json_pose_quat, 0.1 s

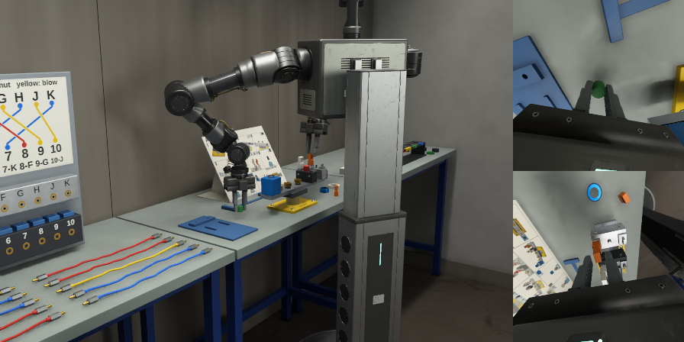R 344 5 198, -9 15 -98, -86 -52 -1, 24. L 173 394 39, 1 0 -100, 0 -100 0, 23. Base. Camera -1653 1040 613, 91 -36 -22, -37 -93 -1
{"right": {"position": [0.344, 0.005, 0.198], "rotation": [0.045, -0.868, 0.489, 0.075], "gripper": 0.024}, "left": {"position": [0.173, 0.394, 0.039], "rotation": [0.001, 1.000, 0.002, 0.003], "gripper": 0.023}, "base": [0.000, 0.000, 0.000]}

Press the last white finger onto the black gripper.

{"right": {"position": [0.349, -0.024, 0.213], "rotation": [0.039, -0.881, 0.466, 0.067]}, "left": {"position": [0.209, 0.376, 0.071], "rotation": [0.000, 1.000, 0.031, 0.001], "gripper": 0.001}}
